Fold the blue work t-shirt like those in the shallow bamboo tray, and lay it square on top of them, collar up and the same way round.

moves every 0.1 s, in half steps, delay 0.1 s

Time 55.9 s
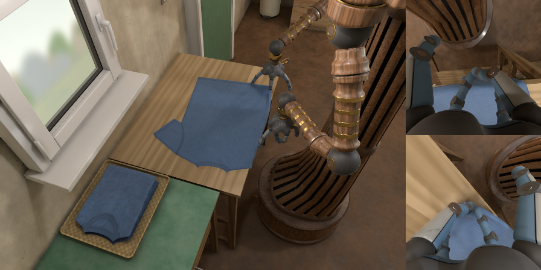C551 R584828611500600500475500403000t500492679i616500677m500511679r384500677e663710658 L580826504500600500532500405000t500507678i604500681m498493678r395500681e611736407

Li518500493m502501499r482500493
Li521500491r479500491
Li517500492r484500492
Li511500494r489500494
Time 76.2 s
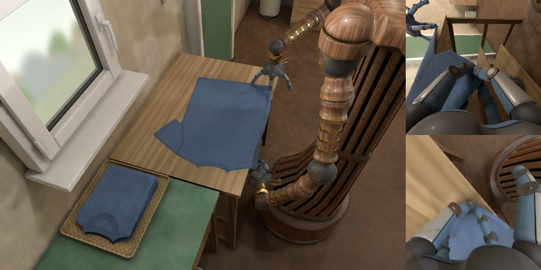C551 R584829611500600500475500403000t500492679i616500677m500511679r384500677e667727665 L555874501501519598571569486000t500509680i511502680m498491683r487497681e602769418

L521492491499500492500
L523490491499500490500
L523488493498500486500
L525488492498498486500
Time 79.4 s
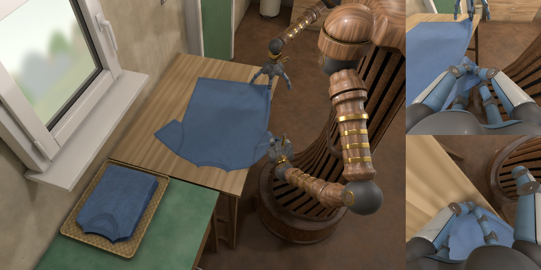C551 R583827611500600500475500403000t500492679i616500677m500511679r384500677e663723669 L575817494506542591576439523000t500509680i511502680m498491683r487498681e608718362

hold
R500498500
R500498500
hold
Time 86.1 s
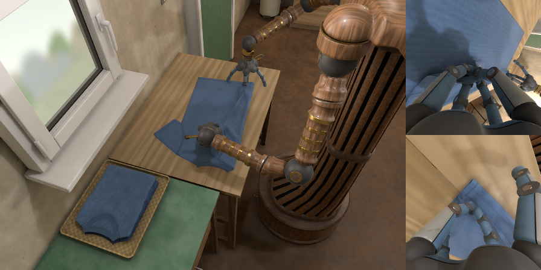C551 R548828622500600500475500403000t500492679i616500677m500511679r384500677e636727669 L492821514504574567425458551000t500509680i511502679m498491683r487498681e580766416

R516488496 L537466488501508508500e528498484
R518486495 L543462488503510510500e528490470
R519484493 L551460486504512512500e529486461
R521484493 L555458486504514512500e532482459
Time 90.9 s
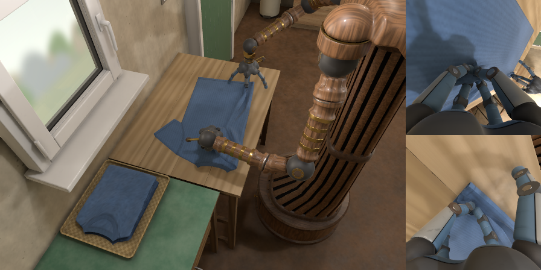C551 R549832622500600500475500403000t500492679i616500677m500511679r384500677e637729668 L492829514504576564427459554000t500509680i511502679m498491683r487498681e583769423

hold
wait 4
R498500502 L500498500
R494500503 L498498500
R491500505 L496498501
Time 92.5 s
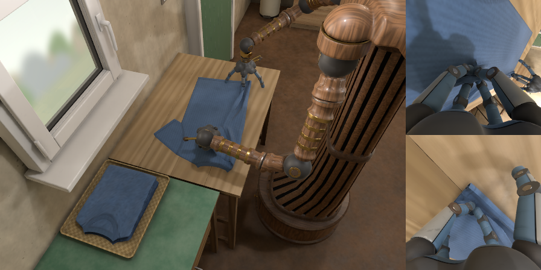C551 R545833625500600500475500403000t500492679i617500677m500511679r383500677e633729668 L489829515504577564427458554000t500509680i511502679m498491683r487498681e580769424

Rt500494500i522500485m500503500 Lt500505499i503498500m502491498r499502498
Rt500495500r489500491 Lm502495495
Rm499503500r495500495 Lt500503500m502497496r501502498
Rt500499500i505500496m499502500r497500497
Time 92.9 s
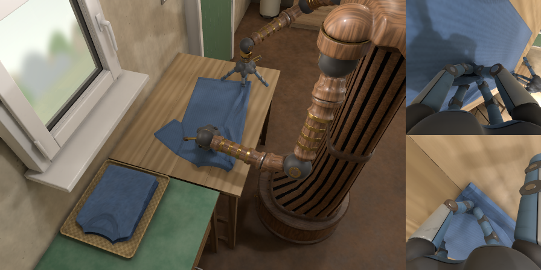C551 R545833625500600500475500403007t500487679i640500663m500513679r357500660e633729668 L489829515504577564427458554010t500514679i514500679m499485680r485499679e580769424

Rt500497500m499504500 Lt500505500i503500500m502496498r497501499
R500498500t500497500i505500496m500505500 Lt500505500i504500499m502495499r496501499
Rm500505500 Lm502495500r496501500
Lt500500501i502500500m500498502r498500501
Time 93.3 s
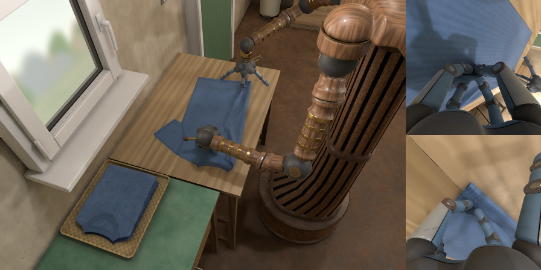C551 R545833625500600500475500403013t500484679i645500659m500517679r354500657e633729668 L489829515504577564427458554017t500518678i516500679m501482676r484501678e580769424

Ri501500499m501500500 Lt500496498i493500497m499501500r504499498
Lt500488494i483500491m499512494r515499492
Rt500504498i501500499m500494497r502500502 Lt500483489i474500484m499521487r524499485
Rt500507497i497500503m500490495r507500506 Lt500487492i480500488m500518489r520500488
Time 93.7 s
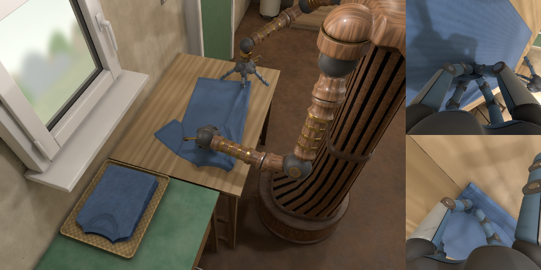C551 R545833625500600500475500403016t500483679i644500659m500519679r354500657e633728668 L489829515504577564427458554013t500515677i512500676m500483676r486500676e580769424

Rt500508496i495500504m500489494 Lt500489494i484499490m502514492r517502490
Rt500502498i497500502m500495497r504500503 L502496498t500494497i491498495m503509496r510503494
R500500500t500494501i502500498m500505502r497500498 Lt500503501i504498501m503500501r498503500
R500500502t500486503i506500495m500514504r494500495 L500496498t500512503i516498504m503490504r487503503
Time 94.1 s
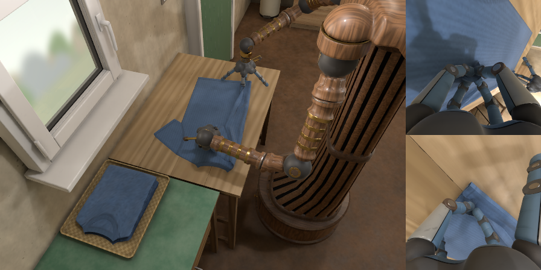C551 R545833625500600500475500403001t500490675i639500663m500510674r360500663e633728668 L489829515504577564427458554009t500513676i509502675m497485674r488497675e580769424

Rt500491504i506500495m500510505 Lt500508503i513498504m502493504r489503504
R500498502t500490502m500512503 L502496500t500512502i517499504m501488504r485501504
R500498502t500496501m500505501 L502496498t500508501i511500502m500491502r490500502
R500500502t500490500m500509500 L500496498t500506500i507500500
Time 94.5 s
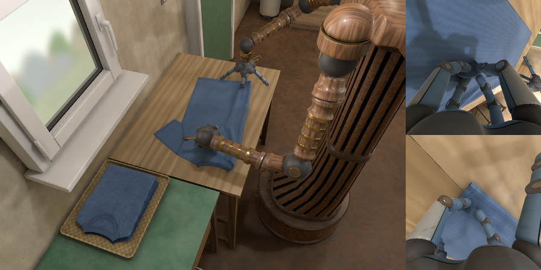C551 R545833625500600500475500403024t500478679i646500658m500522679r355500658e633728668 L489828515504577564427458554027t500524679i523500679m500477678r477500679e580769424

R500500502t500491500m500508500 L500496498r497500500
Rt500493500 Le493496495
L502496498
R502498500
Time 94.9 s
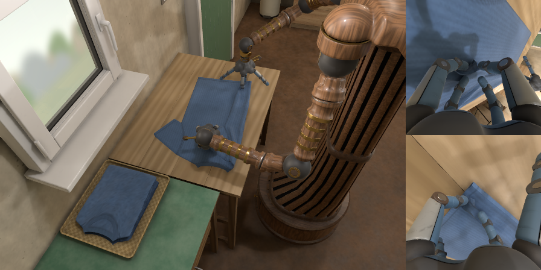C551 R544833626500600500475500403043t500468678i646500658m500530678r354500658e633728668 L489828515504577564427458554040t500529679i530500679m500470679r470500679e579768423

Rt500496501m500504501 Lt500503500i502500500m500498500r498500500
R498498502t500489500m500509500 L498498498t500508500i508500501m500492500r492500500
R492498503t500483500m500513500 L492498499498502502500t500510500i510500501m500490500r490500500
R485498506t500484500m500512500 L486496498497506505500i508500500
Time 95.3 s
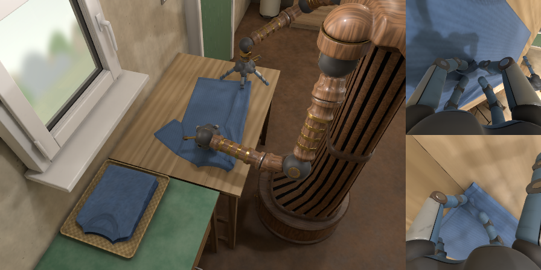C551 R544833626500600500475500403050t500464679i646500658m500534679r354500658e633728668 L488827515504577564427458554045t500532679i532500679m500468679r468500679e579768423

R479498507t500488500 L482492499495508507500
R473492508 L475488498495510507500
R471488510t500502500i499500501m500495499 L473484496495512509500
R471482512t500513497i496500503m500483495r505500504 L471480494494512511500
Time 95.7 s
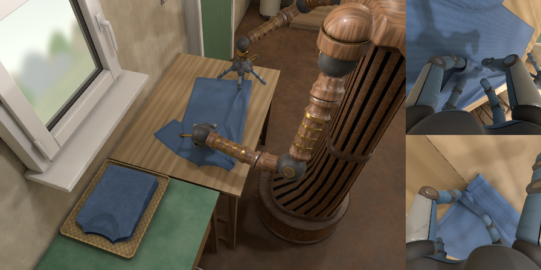C551 R539832628500600500475500403077t500449678i646500658m500545679r354500658e629728668 L484826515505579561432458560060t500540679i539500679m500460679r460500679e572766422

R469476511t500525492i493500506m500469487r507500506 L473474494494512511500
R471470510t500499501i501500499m500505501r499500499 L474468492494512511500
R473466508t500496503m500505504 L478470489493512509500
R477464507t500490505m500520508 L489480492495508505500
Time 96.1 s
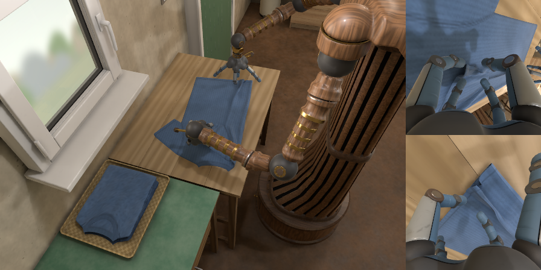C551 R533828631500600500475500403039t500466674i642500661m500524671r359500662e624726669 L477821513504582557442456568060t500540679i540500679m500460679r460500679e564762419

R479464507m500510503 L497490494
R488476504
Rt500499500
hold
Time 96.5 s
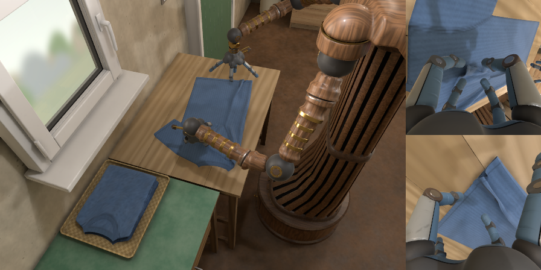C551 R528821632500600500475500403068t500456679i645500658m500543679r355500658e621723670 L476818512505584554445457572060t500540679i540500679m500460679r460500679e561760417

hold
hold
B506500500
B516500500
B527500500
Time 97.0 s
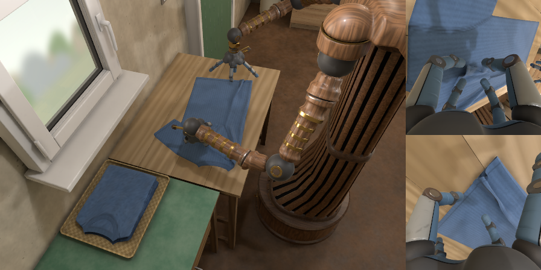C551 R528821633500600500475500403070t500455679i646500658m500544679r355500658e621723670 L475818512504584554445456571060t500540679i540500679m500460679r460500679e560760418

L494504501500500500500 B536500500
B541500499
L500500498 B541500499
B537500500
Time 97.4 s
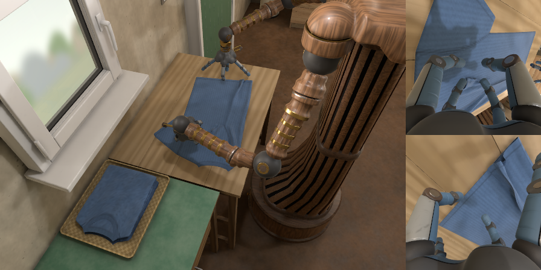C551 R513821637500600500475500403070t500455679i646500658m500544679r355500658e607723675 L461819517504584554445456571060t500540679i540500679m500460679r460500679e546760422

B529500500
B519500500
B508500500
hold
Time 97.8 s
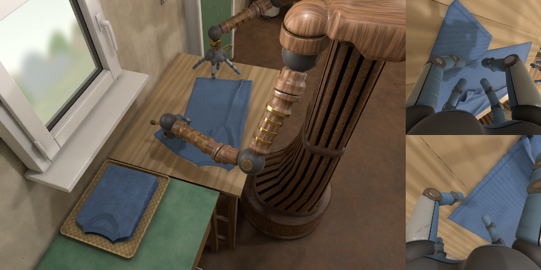C551 R501821641500600500475500403070t500455679i646500658m500544679r355500658e595723679 L448819521504584554445457571060t500540679i540500679m500460679r460500679e534760426

hold
hold
hold
hold
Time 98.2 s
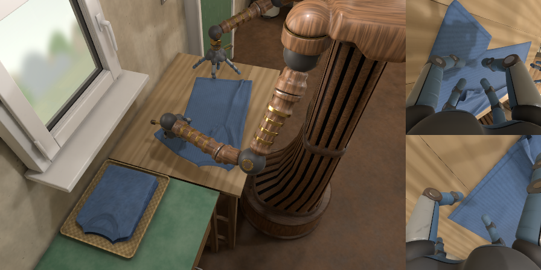C551 R502821641500600500475500403070t500455679i646500658m500544679r355500658e595723679 L449818521504584555445456571060t500540679i540500679m500460679r460500679e534760426

hold
hold
hold
hold
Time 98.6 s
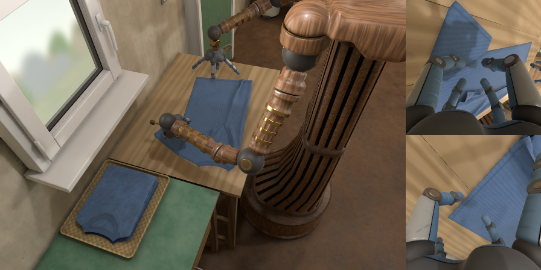C551 R501821641500600500475500403070t500455679i646500658m500544679r355500658e594723679 L448819521504584554445456571060t500540679i540500679m500460679r460500679e533760426

Rt500501500m500499500 L504498497500502500500
R498500498t500503500m500498500 L504500497500504502500
R496500499t500503499i499500501m500494498r501500501 L508500497498506502500
R496500499t500502500i501500500m500497500r499500500 L512498496498508502500
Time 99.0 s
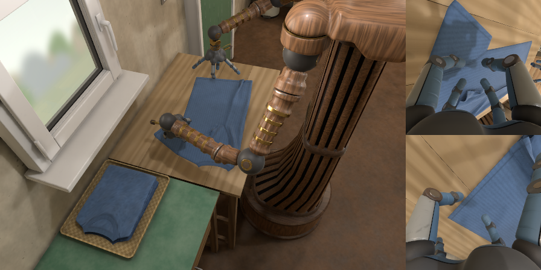C551 R501821641500600500475500403068t500456679i646500658m500544679r355500658e594723679 L449818521505584554447456572060t500540679i540500679m500460679r460500679e533760426

R496498499t500502500i499500500m500496499r500500501 L516496496499512504500
R494498499t500507498i497500503m500490497r505500504 L517498493499516504500
R492500499t500499500i500500499m499500500r500500499 L519498493497520507500
R490502498t500504498i502500498m500494498r501500501 L521498493497520507500
